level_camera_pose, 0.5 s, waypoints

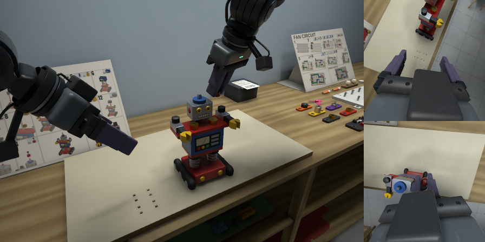R 79 197 535, -27 92 29, 73 0 68, 18. L -132 204 341, 48 77 41, 65 0 -76, 90. Base. Camera 430, -2 47 88, 100 4 0
R520549384473592529573500568018 L467551335548577541565500424090 B500500500

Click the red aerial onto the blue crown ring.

R508540371471592527567500574010
